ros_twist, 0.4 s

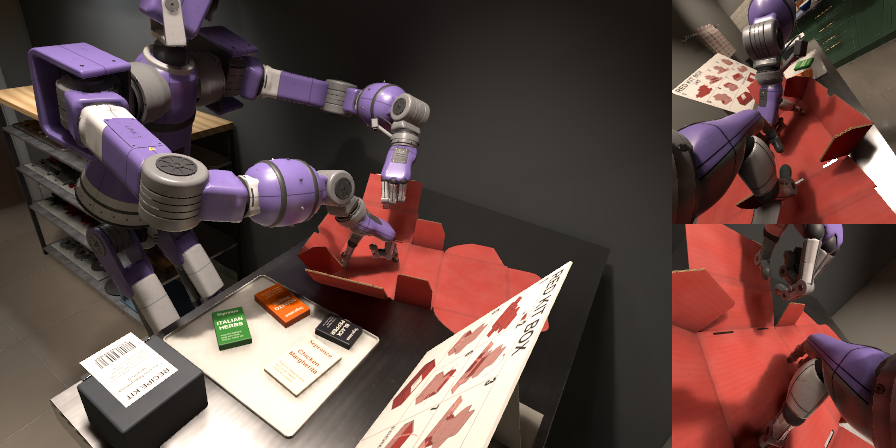R 555 43 12, 1 1 -100, 73 68 1, 74, tips 15 -15 121, 15 105 124, 6 44 74, -10 40 66. L 541 163 94, 4 1 -100, -19 98 0, 11, tips 17 -28 106, 18 -65 108, 6 -43 74, -10 -40 66. Base. Camera 818 -703 558, -37 78 -50, 89 46 5

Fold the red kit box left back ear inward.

right_twist: {linear: {x: 0.000, y: 0.000, z: 0.000}, angular: {x: 0.00, y: 0.00, z: 0.00}}
right_gripper: {position: 0.059}
right_thumb: {thumb_x: 0.000, thumb_y: 0.000, thumb_z: 0.000}
right_index: {index_x: 0.000, index_y: 0.000, index_z: 0.000}
right_middle: {middle_x: 0.000, middle_y: 0.000, middle_z: 0.000}
right_ring: {ring_x: 0.000, ring_y: 0.000, ring_z: 0.000}
left_twist: {linear: {x: 0.204, y: 0.042, z: -0.012}, angular: {x: 0.03, y: -0.38, z: 0.14}}
left_gripper: {position: 0.011}
left_thumb: {thumb_x: 0.000, thumb_y: 0.000, thumb_z: 0.000}
left_index: {index_x: 0.000, index_y: 0.000, index_z: 0.000}
left_middle: {middle_x: 0.000, middle_y: 0.000, middle_z: 0.000}
left_ring: {ring_x: 0.000, ring_y: 0.000, ring_z: 0.000}
cmd_vel: {linear: {x: 0.000, y: 0.000}, angular: {z: 0.000}}
